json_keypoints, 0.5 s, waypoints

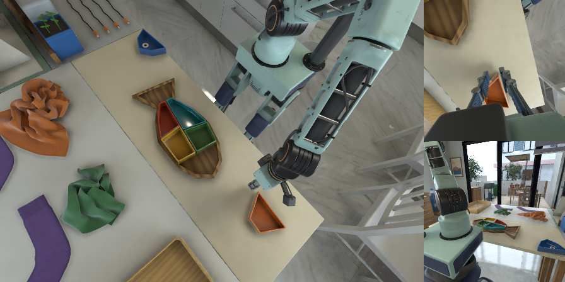R 389 329 892, 1 -1 -100, -99 14 -1, 30. Base. Camera 652 284 1576, -32 -23 -92, -76 65 10
{"arm": {"points": [388.0, 330.1, 1012.0, 413.5, 325.5, 892.2, 364.0, 332.7, 891.8]}, "base": [0.0, 0.0, 0.000]}

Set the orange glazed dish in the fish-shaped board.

{"arm": {"points": [395.1, 430.2, 999.1, 420.6, 427.5, 879.2, 370.8, 431.8, 878.9]}, "base": [-0.2, 0.0, 0.000]}
